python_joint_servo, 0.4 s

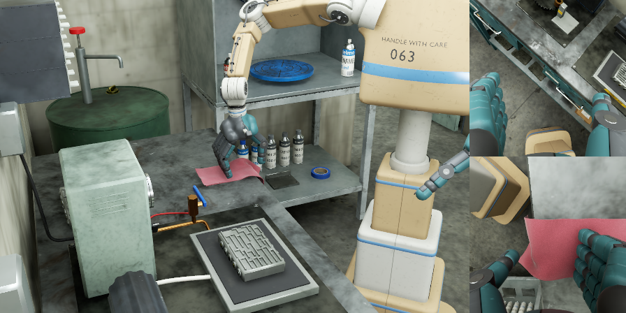R joints -38 74 113 69 -63 60, 179 -525 32, -6 6 -100, 65 -75 -9, 103, tips 0 -66 180, 43 63 183, 14 63 183, -14 63 183, -43 63 183. L joints 27 10 113 20 -103 108, 595 176 248, 53 -21 -82, -6 -98 21, 156, tips 0 97 180, 43 -93 183, 14 -93 183, -14 -93 183, -43 -93 183. Torso joints 677. Camera 1656 127 837, -82 -38 -44, -41 91 -2
right.servo_j([-0.669, 1.290, 1.972, 1.200, -1.106, 1.040])
right.gripper.move(0.103)
right.move_thumb(0.000, -0.066, 0.180)
right.move_index(0.043, 0.063, 0.183)
right.move_middle(0.014, 0.063, 0.183)
right.move_ring(-0.014, 0.063, 0.183)
right.move_little(-0.043, 0.063, 0.183)
left.servo_j([0.470, 0.182, 1.979, 0.351, -1.803, 1.879])
left.gripper.move(0.156)
left.move_thumb(0.000, 0.097, 0.180)
left.move_index(0.043, -0.093, 0.183)
left.move_middle(0.014, -0.093, 0.183)
left.move_ring(-0.014, -0.093, 0.183)
left.move_little(-0.043, -0.093, 0.183)
torso.move(0.677)

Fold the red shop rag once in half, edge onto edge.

right.servo_j([-0.765, 1.281, 2.073, 1.142, -1.073, 1.054])
right.move_index(0.043, 0.062, 0.183)
right.move_middle(0.014, 0.062, 0.183)
right.move_little(-0.043, 0.062, 0.183)
left.servo_j([0.471, 0.181, 1.978, 0.349, -1.803, 1.878])
